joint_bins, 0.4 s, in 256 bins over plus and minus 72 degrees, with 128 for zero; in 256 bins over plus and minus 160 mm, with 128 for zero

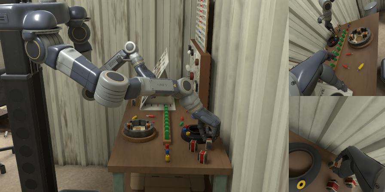R joints 24 69 -92 59 41 -54 58, 669 -150 48, 0 0 -100, 99 -13 0, 6, tips 15 33 124, 16 64 125, 7 44 70, -10 40 62, -21 40 56. L joints 19 11 -4 119 34 -106 -44, 398 185 120, 0 0 -100, -71 71 -1, 96, tips 15 12 123, 21 -106 124, 4 -106 125, -13 -107 122, -28 -104 102. Torso joints 559. Base. Camera 489 -1177 583, -6 94 -33, 100 6 -1

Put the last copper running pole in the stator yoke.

134 136 128 152 130 112 136 0 128 128 128 128 128 128 128 128 125 128 128 126 128 128 126 128 128 128 128 128 128 128 255 128 128 128 128 128 128 128 128 128 128 128 128 128 128 128 128 128 128 128
